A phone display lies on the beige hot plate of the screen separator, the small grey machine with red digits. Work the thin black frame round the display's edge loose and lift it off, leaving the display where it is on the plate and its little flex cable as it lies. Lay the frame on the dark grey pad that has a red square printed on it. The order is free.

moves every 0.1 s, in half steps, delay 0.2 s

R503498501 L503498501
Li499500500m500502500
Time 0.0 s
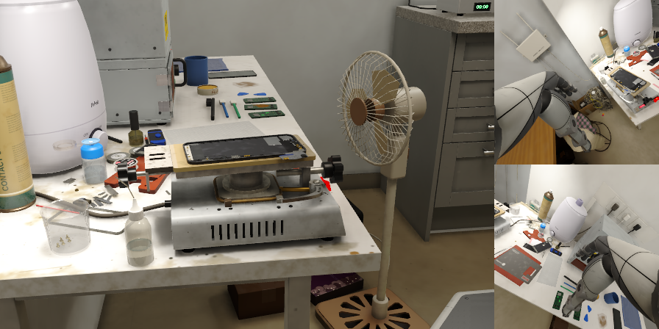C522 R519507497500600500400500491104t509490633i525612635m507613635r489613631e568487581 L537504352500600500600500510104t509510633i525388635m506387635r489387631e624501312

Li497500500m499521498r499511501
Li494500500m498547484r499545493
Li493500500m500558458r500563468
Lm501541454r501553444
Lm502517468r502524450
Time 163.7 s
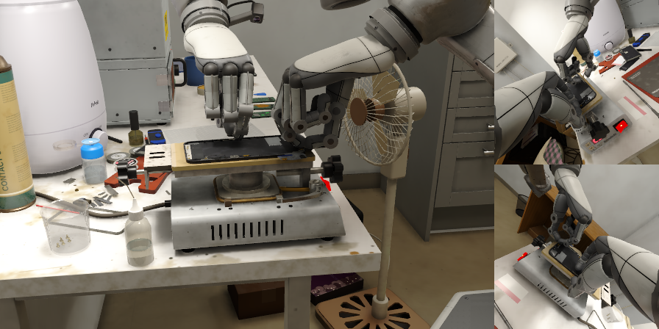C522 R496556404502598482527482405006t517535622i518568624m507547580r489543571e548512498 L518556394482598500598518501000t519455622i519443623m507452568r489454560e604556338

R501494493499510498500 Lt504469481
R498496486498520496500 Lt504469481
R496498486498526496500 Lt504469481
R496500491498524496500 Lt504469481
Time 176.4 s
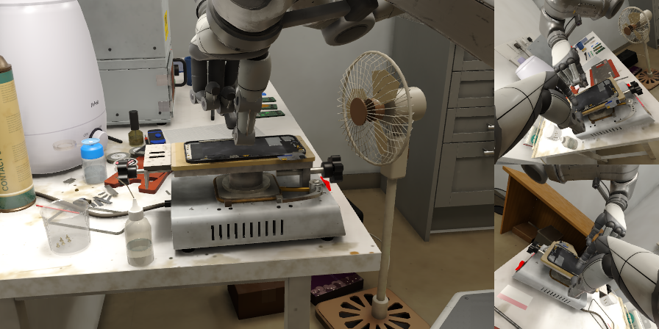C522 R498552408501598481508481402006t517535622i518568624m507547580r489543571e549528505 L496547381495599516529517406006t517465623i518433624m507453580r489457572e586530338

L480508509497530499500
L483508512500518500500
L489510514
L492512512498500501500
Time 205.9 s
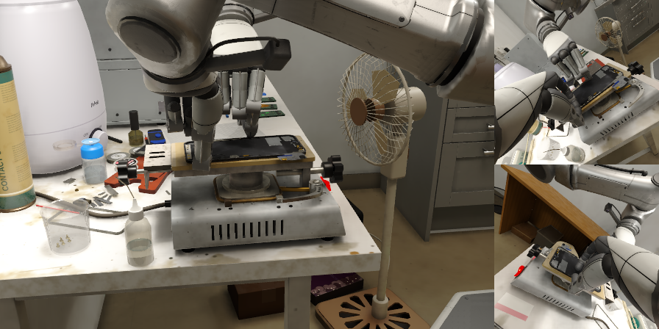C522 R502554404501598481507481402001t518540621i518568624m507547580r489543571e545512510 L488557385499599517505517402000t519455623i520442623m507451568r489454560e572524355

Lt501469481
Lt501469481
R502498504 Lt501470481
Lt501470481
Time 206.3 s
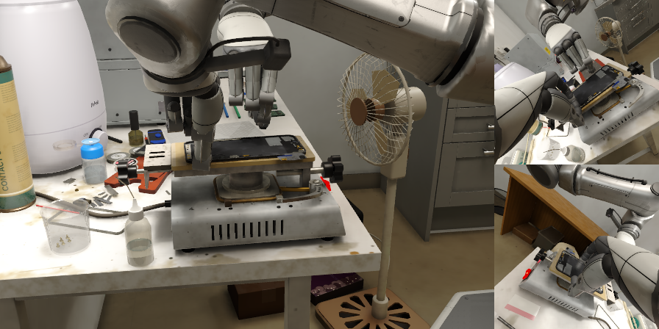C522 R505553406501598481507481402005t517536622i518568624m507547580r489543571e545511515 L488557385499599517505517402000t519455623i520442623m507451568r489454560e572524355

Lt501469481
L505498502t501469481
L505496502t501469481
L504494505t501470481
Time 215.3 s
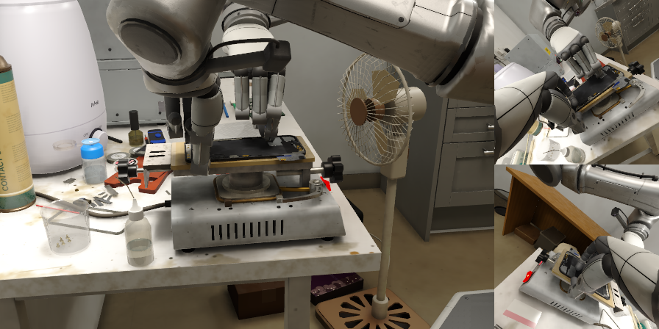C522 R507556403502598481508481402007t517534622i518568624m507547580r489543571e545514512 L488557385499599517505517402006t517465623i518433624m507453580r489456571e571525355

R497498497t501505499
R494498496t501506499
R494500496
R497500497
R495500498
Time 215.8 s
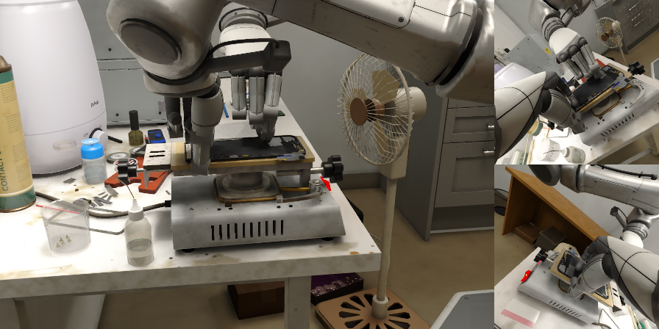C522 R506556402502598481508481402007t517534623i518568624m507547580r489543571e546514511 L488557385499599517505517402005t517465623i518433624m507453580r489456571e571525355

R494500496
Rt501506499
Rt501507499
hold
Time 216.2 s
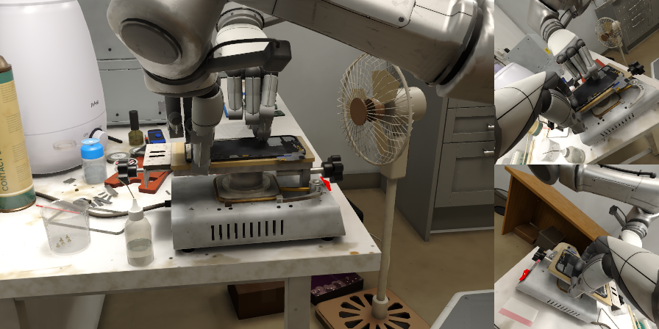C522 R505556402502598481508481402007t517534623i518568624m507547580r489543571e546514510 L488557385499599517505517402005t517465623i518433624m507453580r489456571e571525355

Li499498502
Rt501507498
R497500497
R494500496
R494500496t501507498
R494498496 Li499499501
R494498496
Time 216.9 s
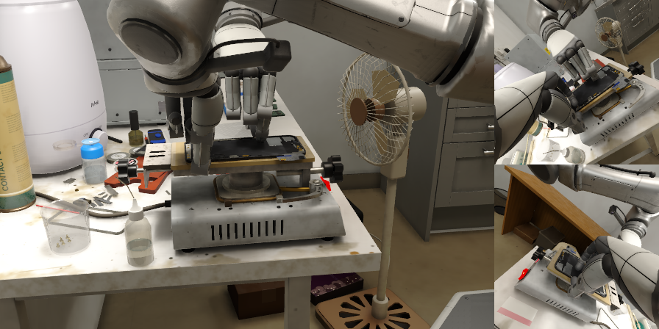C522 R504556402502598481509481402007t517534622i518568624m507547580r489543571e546514509 L488557385499599517505517402005t517465623i518433624m507453580r489456571e571525355

R496498495
R498498496t502508498
hold
Li499498502
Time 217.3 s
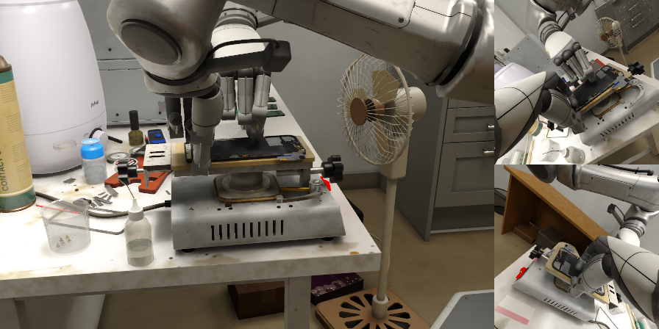C522 R503556402502598481508481402007t517534622i518568624m507547580r489543571e546514508 L488557385499599517505517402005t517465623i518434623m507453580r489456571e571525355

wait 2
R498500496
R497500497
R496498495
R494498496 Li499497503
R494498496
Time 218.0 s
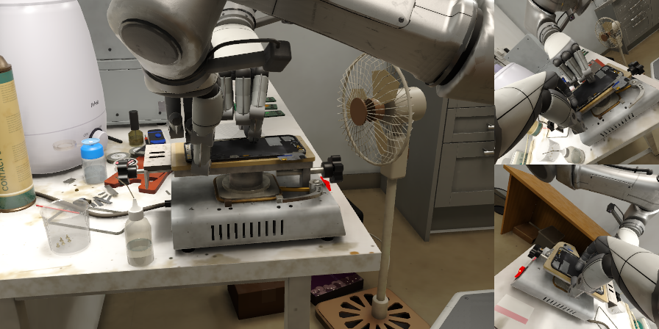C522 R502556402502598481508481402006t517535622i518568624m507547580r489543571e546514508 L488557385499599517505517402005t517465623i518434623m507453580r489456571e571525355

R495500498
hold
hold
hold
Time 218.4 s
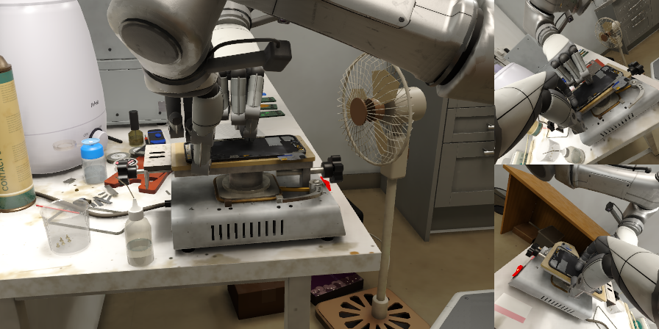C522 R501556402502598481509481402006t517535622i518568624m507547580r489543571e546514507 L488557385499599517505517402005t517465623i518434624m507453580r489456571e571525355

L501510502
L501512502
Li499496502
L503512501
R500498496 L503514501
Li499495503
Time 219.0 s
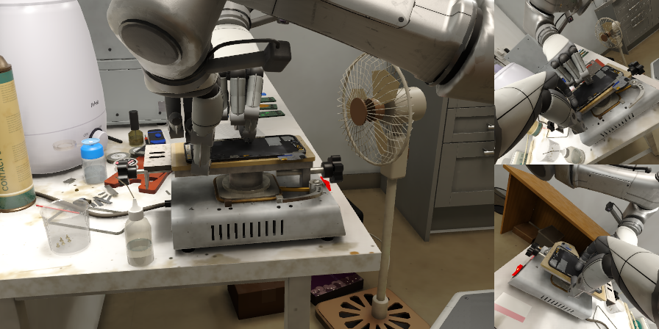C522 R500556402501598481509481402006t517536622i518568624m507547580r489543571e546514506 L488557386499599517505517402005t517465623i519434623m507453580r489456571e571525356

Rt501506498
Rt501506497 Li499495504
hold
R501498497 Li498494504
hold
R504498498500502500500 Li498494505
R509498500500510500500
R513498501500514500500t501507498 Li498494505
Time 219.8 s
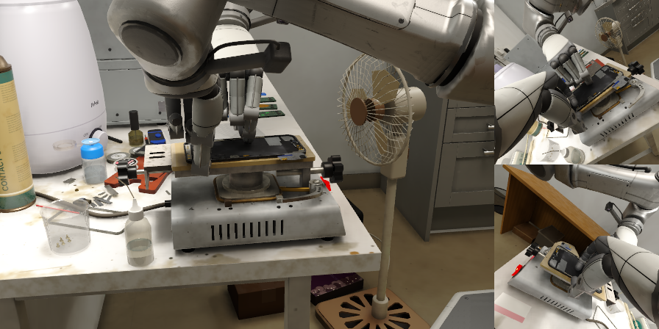C522 R500556402501598481509481402006t517535622i518568624m507547580r489543571e546514506 L488557385499599517505517402005t517465623i519434623m507453580r489456571e571525356

R515498500497516499500
R515496500497516499500t501506499
R515498500500518500500 L504516500
R517498499500518500500t501505499 Li499498502
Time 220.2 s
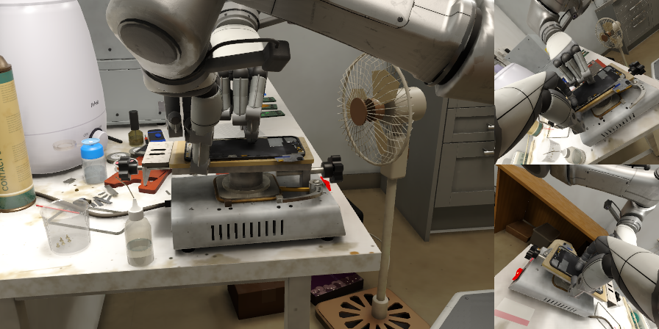C522 R502557402500598481500481402005t517536622i518568624m507547580r489543571e546514511 L487557386498598518505518402007t517465623i518431625m507453580r489456571e571525356

R517498499500516500500t501504499 Li499499502
R515500500500516500500
R514498498498516501500t501503499 Li500500501
R514500498500516500500 Li500501501
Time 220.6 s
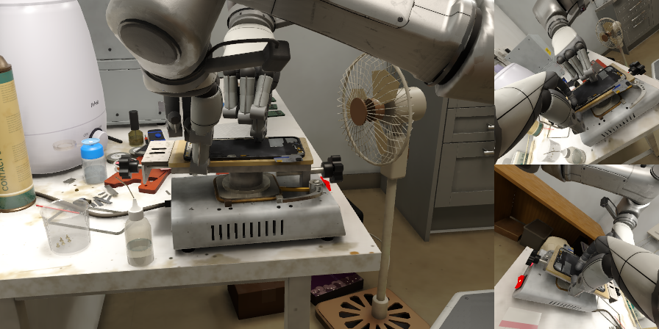C522 R505556403498598481487481403004t518537622i518568624m507547580r489543571e545513516 L487557386498598518505518402007t517465623i518430625m507453580r489456571e571525356

R515498500500518500500t501502499 Li500502501
R515498500500518500500 Li500502501
R514500498498516501500t500502500 Li500503501
R514500498498516501500t500501500
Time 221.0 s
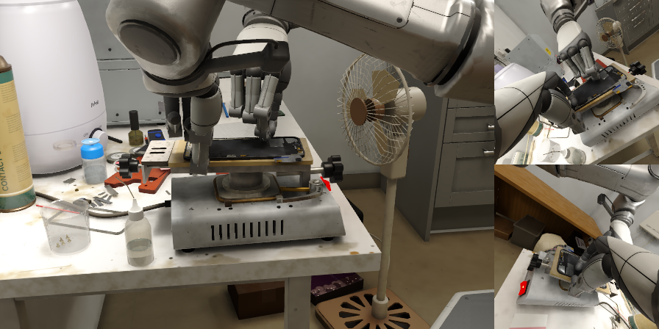C522 R507556403496598482475481405004t517537622i518568624m507547580r489543571e545513519 L487557386498598518505518402007t517465623i518431625m507453580r489456571e571525356

R514500498500518500500 Li500503501
R514500498500518500500 Li500504500
R514500496500516500500
R512502497500512500500
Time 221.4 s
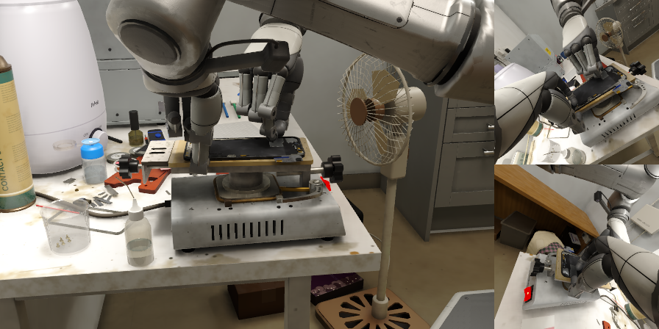C522 R510556403493598482464481409005t517536622i518568624m507547580r489543571e545515520 L487557386498598518505518402006t517465623i518431624m507453580r489456571e571525356

Li500505500
hold
hold
R503500501 Li501506500
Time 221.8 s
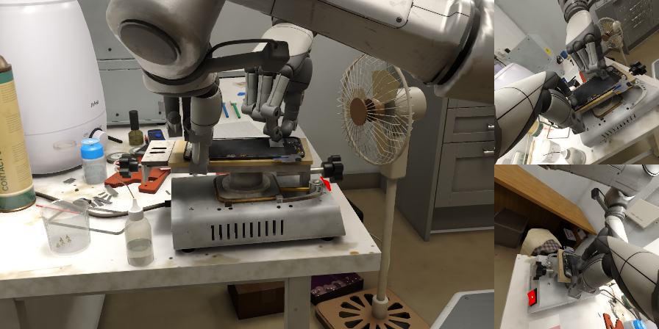C522 R511556403492598483456481412006t517535622i518568624m507547580r489543571e546517520 L487557386498598518505518402006t517465623i518432624m507453580r489456571e571525356

R502500505t500502499
R501498508
R503494507
R514488511t500501500 Li500504500
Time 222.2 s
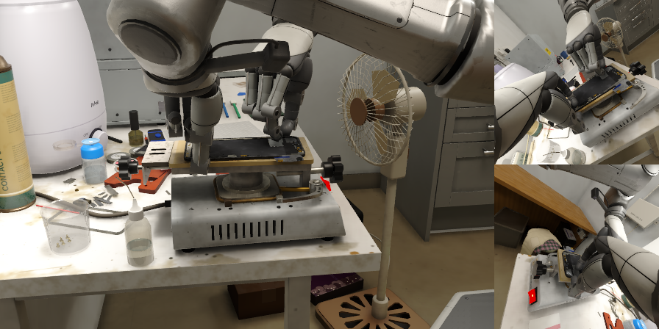C522 R511556404492598483456481412005t517536622i518568624m507547580r489543571e546518520 L487557386498598518505518402005t517465623i518433624m507453580r489456571e571525356

R524484515
R529486516
R527490512t500499500 Li499500502
R519494507 L501512497t500500499i499499502
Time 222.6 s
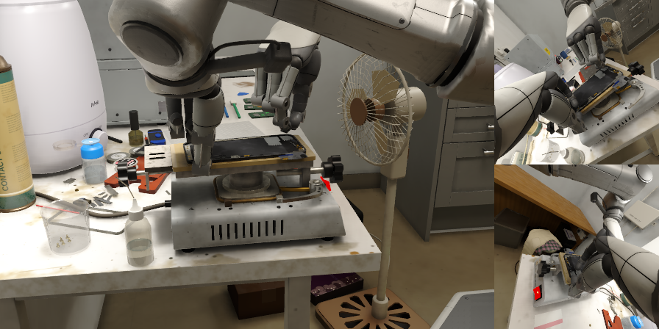C522 R515554406491598483456481412005t517536622i518568624m507547580r489543571e546517523 L488557386499598517505517402004t517465623i519437622m507453580r489456571e571525356

Li499498502
Li499497503
Li499497503
L502512499i499496503
R501500502 Li498495504
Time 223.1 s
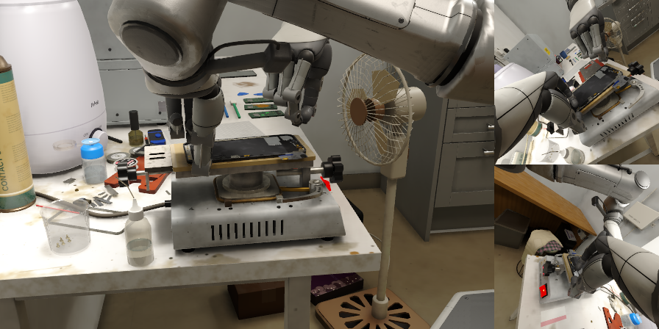C522 R518553407492598483456481412005t517536622i518568624m507547580r489543571e546517526 L488557386499599517505517402004t517465622i519437622m507453580r489456571e571525356

R501502502
R500502500 Li498495504
Li498494504
hold
R501500502 Li498494504
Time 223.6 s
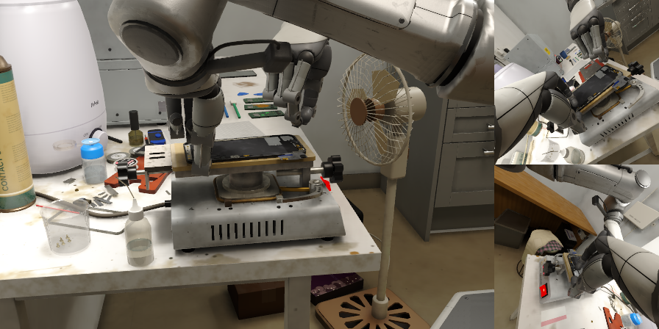C522 R518553407492598483456481412006t517536622i518568624m507547580r489543571e546517526 L488557386499599517505517402004t517465622i519436623m507453580r489456571e571525356

Li498494504
R498500501500502500500
R484498498506506495500 Li498494504
R467496495514508492500 Li498494505
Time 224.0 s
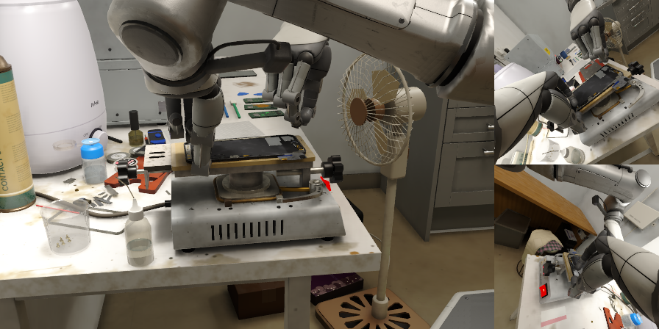C522 R518553407492598483456481412006t517536622i518568624m507547580r489543571e546517526 L488557385499598517505517402005t517465622i519435623m507453580r489456571e571525356

R457498491517510490500 Li498493505
R459504492516510493500
R474508496511506495500
R489510500
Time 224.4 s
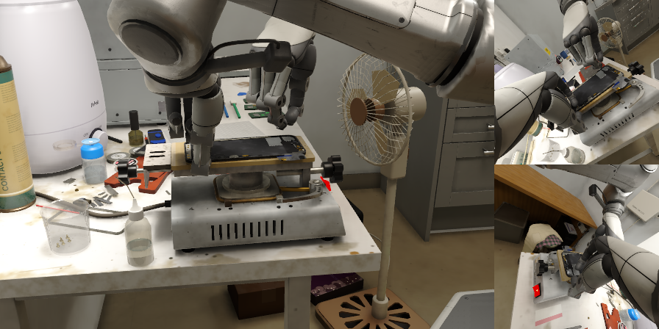C522 R512553406496600492451491413006t517536622i518568624m507547580r489543571e545512519 L488557385499598517505517402005t517465622i518434624m507453580r489456571e571525356

R499510503
R501508502
R501506502
R501504502
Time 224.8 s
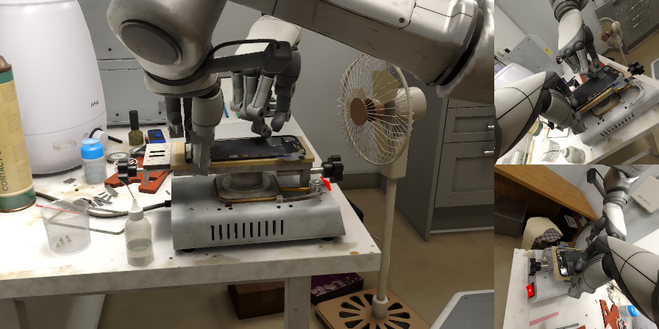C522 R508556406499600497448496414006t517536622i518568624m507547580r489543571e545511515 L488557385499598517505517402006t517465622i518433624m507453580r489456571e571525356

hold
hold
R500502504i500499500 Li499495503
R500502509
R500502509
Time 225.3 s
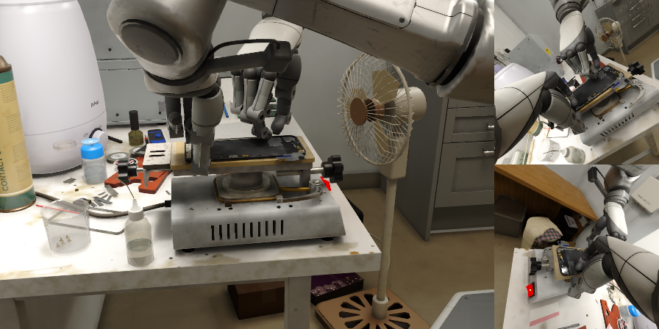C522 R508556406498600496448496414006t517536622i518568624m507547580r489543571e545511515 L488557385498598517505518402006t517465622i518433624m507453580r489456571e571525356

R500502509
R500502509i500499500
Li499496503
R499502507i500498500
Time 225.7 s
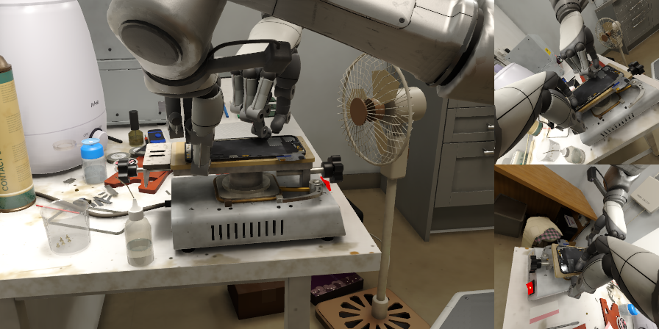C522 R508556407498600496449496414006t517536622i518568624m507547580r489543571e545512516 L488557385499598517505518402006t517465622i518433624m507453580r489456571e571525356

Ri500497500
hold
R500504504i500496500
hold
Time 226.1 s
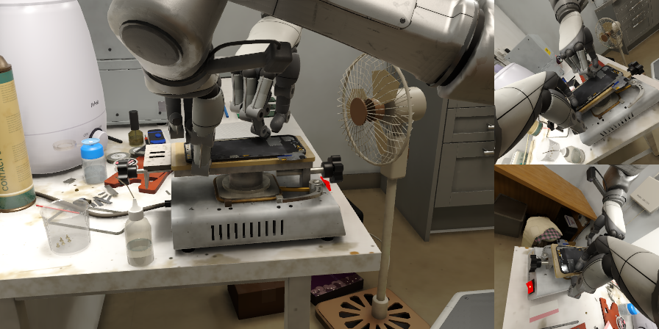C522 R508556407498600496449496414006t517536622i518568624m507547580r489543571e545512517 L488557385499598517505517402005t517465622i518434624m507453580r489456571e571525356

R504504505i500495499
R507504506
R510504507
R512504508i501493498
R512504508
R511504506i501491497
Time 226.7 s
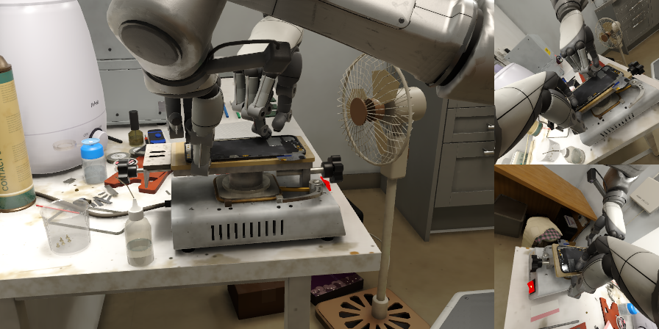C522 R509556408498600496449496414007t517536622i518570625m507547580r489543571e545512518 L488557385499598517505518402005t517465622i518434624m507453580r489456571e571525356

Ri501490496
hold
Ri502490496
Ri502489496
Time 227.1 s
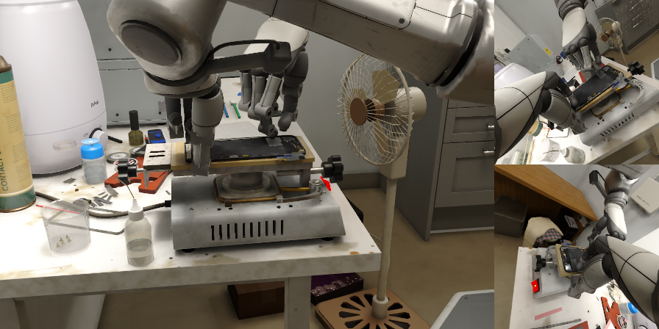C522 R511556408498600496449496414007t517536622i518570625m507547580r489543571e545512518 L488557385499598517505518402006t517465622i518433624m507453580r489456571e571525356

hold
R507502506i501489495
R510502507i501489495
R510502507
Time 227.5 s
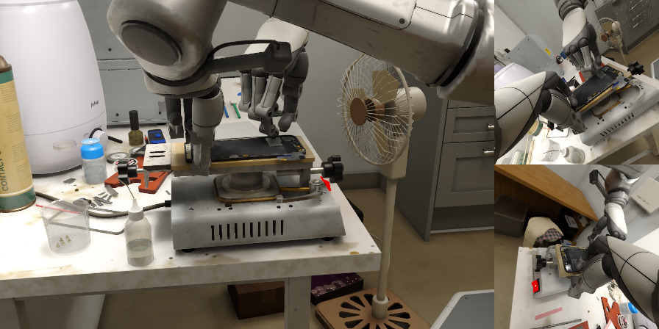C522 R511556408498600496449496414006t517536622i518569624m507547580r489543571e545512518 L488557385499598517505518402005t517465622i518433624m507453580r489456571e571525356

R510500507i502489496 Li498495504
R510500507i501490496 Li498494504
R510500507
hold
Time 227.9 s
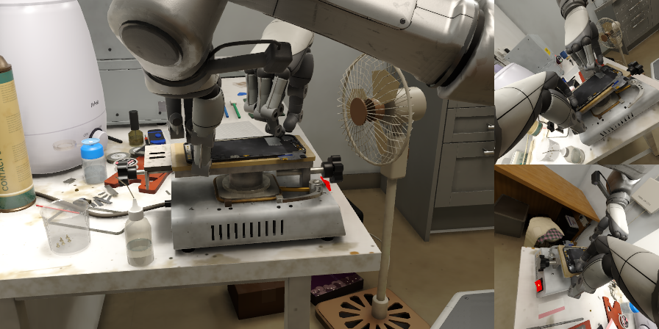C522 R513556408498600496449496414005t517536622i518566623m507547580r489543571e545512519 L488557385499598517505517402005t517465622i519435623m507453580r489456571e571525356

Ri501492497 Li498493504
Li498492504
Ri501493497
hold
R504500505500506500500
R508500503500510500500 Li498491505
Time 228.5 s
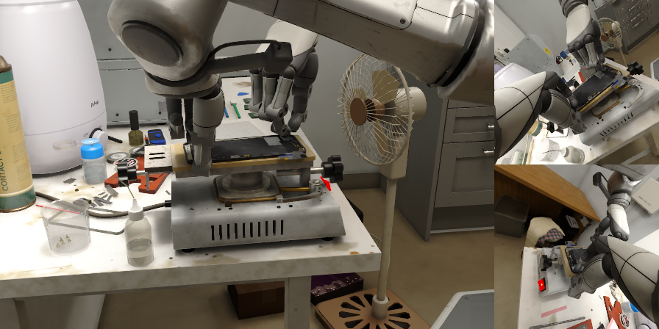C522 R514556408498600496449496414004t517536622i519565623m507547580r489543571e545513519 L488557385499598517505517402005t517465622i519435623m507453580r489456571e571525356

R509498500500512500500i501494498 Li497491505
R509498500500512500500
R507498501
Ri501494497 L502514504
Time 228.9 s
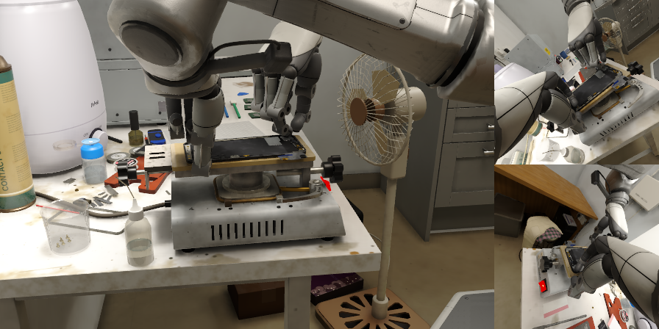C522 R515556408498600497444496417004t517536622i518565623m507547580r489543571e545513519 L488557385499598517505517402005t517465622i518434623m507453580r489456571e571525356

Li498492505
hold
R503500503500502500500
R504500500500508500500i500494497
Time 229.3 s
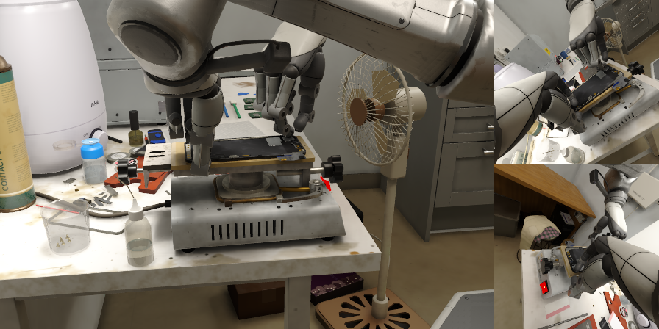C522 R516556408498600497441496419005t517536622i518566624m507547580r489543571e545513518 L488557385499598517505517402006t517465622i518433624m507453580r489456571e571525356

R507500497500514500500
R508500494500518500500
R511500495500518500500 Li498493504
R508500499500512500500
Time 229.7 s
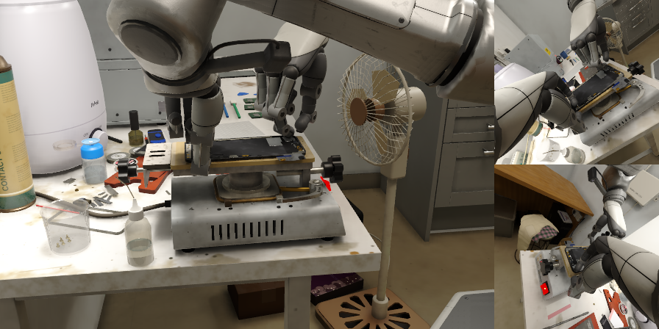C522 R516556407498600497437496422005t517536622i518566624m507547580r489543571e545514517 L488557385499598517505518402006t517465622i518433624m507453580r489456571e571525356

R506500499 Li498495503
Li499497503
hold
Li499498503
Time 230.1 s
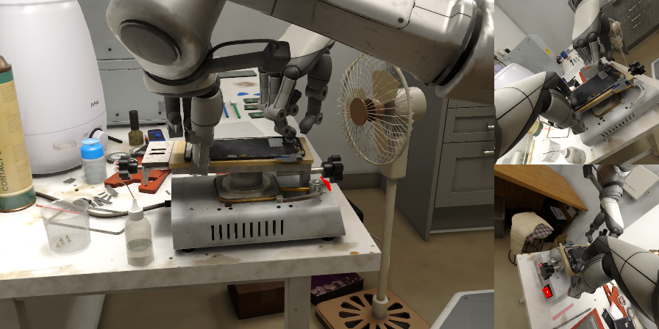C522 R517556406497600497430496428005t517536622i518567624m507547580r489543571e545514515 L488557386498598518505518402007t517465622i518430625m507453580r489456571e571525356

R505500498500506500500i501493496 Li499499502
R506500493500512500500 Li499500502
R506498489500512500500
R506498489500514500500 Li499501502
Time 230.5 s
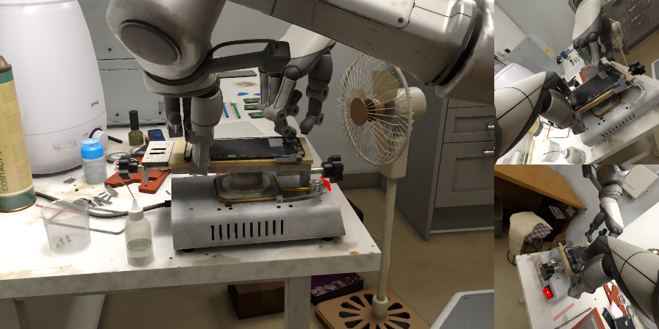C522 R517556406497600497428496431005t517536622i518566623m507547580r489543571e545515514 L488557386498598518505518402007t517465622i518430625m507453580r489456571e571525356

R506498489500514500500i499500500 Li499501502
R504498489500514500500i499505503 Li499501501
R504498489500514500500i499506503
R505500491500514500500
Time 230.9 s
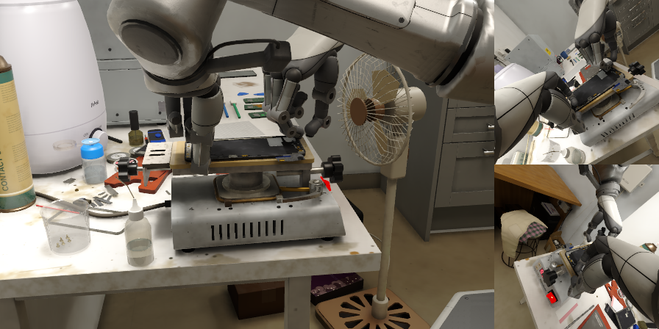C522 R518556403497600498422497438003t517536622i519562621m507547580r489543571e546515510 L488557386498598518505518402006t517465622i518432624m507453580r489456571e571525356

R507502490500514500500 Li499500502
R505502491500512500500i499502501
R504502494501508502500
Ri499503502
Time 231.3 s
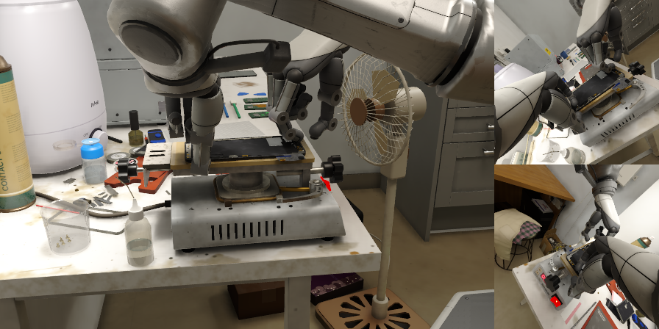C522 R519556401497600498415497447005t517536622i519565623m507547580r489543571e547515505 L488557386499598518505518402006t517465622i518433624m507453580r489456571e571525356

R500502500500500500500 Li499500502
hold
hold
R501498502
R502494504i499504502
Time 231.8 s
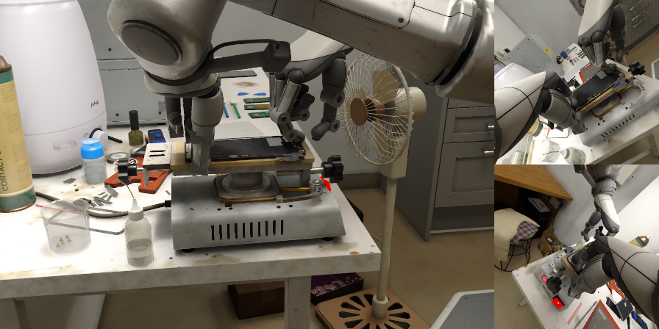C522 R520556400497600498414496449005t517536622i519565623m507547580r489543571e547515504 L488557386499598517505518402006t517465622i518433624m507453580r489456571e571525356

R503488512
R506482524 Li499500502
R510484533i500499499
R512490536i500498499
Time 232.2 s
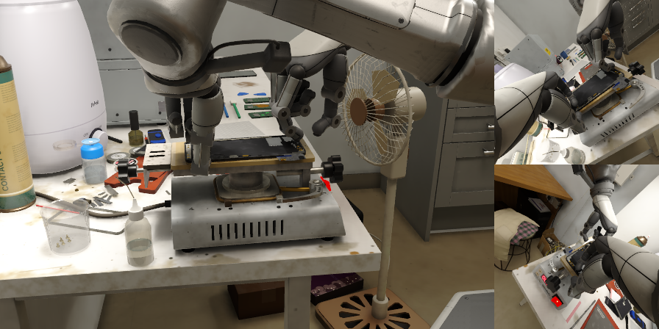C522 R520554401497600498414496449006t517536622i518569625m507547580r489543571e547515504 L488557386499598518505518402005t517465622i518433624m507453580r489456571e571525356

R509494525
hold
hold
hold
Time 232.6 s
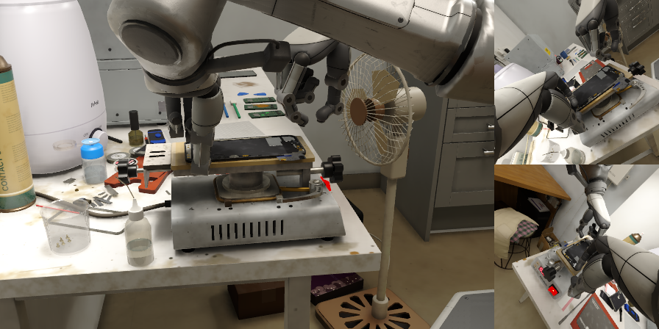C522 R522553407497600498414496449006t517536622i518568624m507547580r489543571e546515510 L488557386499598517505517402005t517465622i518434623m507453580r489456571e571525356

hold
hold
R493500499498512505500 Li499498503
R487502495497524508500
R485504491498530510500
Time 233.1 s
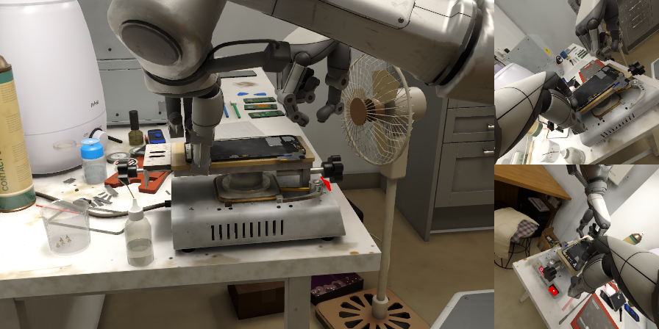C522 R522553407497600498414496449006t517536622i518568624m507547580r489543571e546514510 L488557386499598517505517402005t517465622i518434623m507453580r489456571e571525356

R485504491496530511500
R486502493496530511500e506504469
R486504493498530510500e507500466 Li499498503
R486502493498530510500
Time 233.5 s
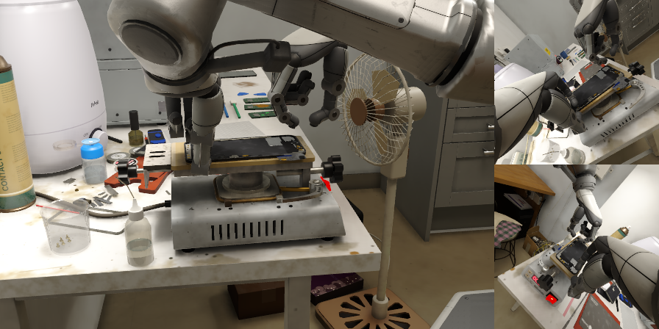C522 R519553405490599497406489467006t517536622i518568624m507547580r489543571e547516505 L488557386499598517505518402005t517465622i518434624m507453580r489456571e571525356

R486504493498526510500 Li499497503
R492506497499516507500
R497508499
R501508502
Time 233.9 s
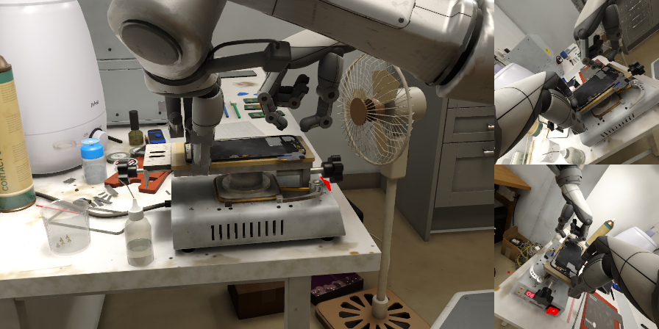C522 R515554404483598498402482488006t517536622i518568624m507547580r489543571e548517497 L488557386499598517505517402005t517465622i518434624m507453580r489456571e571525356

R501508502
R501506502
R501504502
R501504502 Li499497503
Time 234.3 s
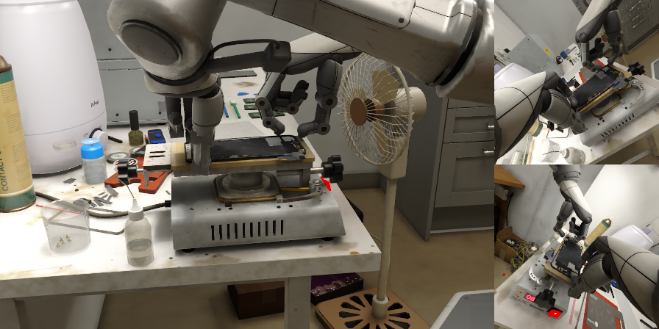C522 R515556403481598498402481490006t517536622i518568624m507547580r489543571e549518496 L488557386499598517505517402005t517465622i518434624m507453580r489456571e571525356

hold
hold
hold
R498500501
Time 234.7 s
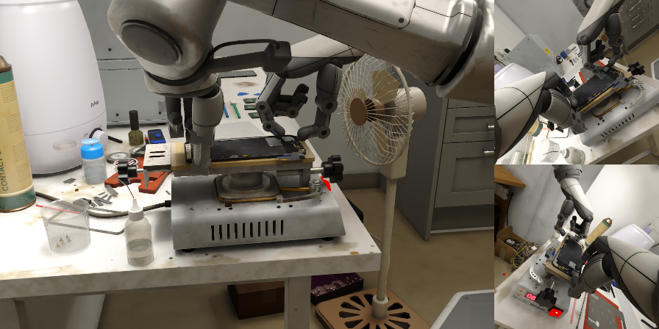C522 R515557403481598498402481490006t517536622i518568624m507547580r489543571e549518496 L488557386499598517505518402005t517465622i518434624m507453580r489456571e571525356

R496500500
R494500501t500499501 Li499496503
R494500501
hold
Rt500501500
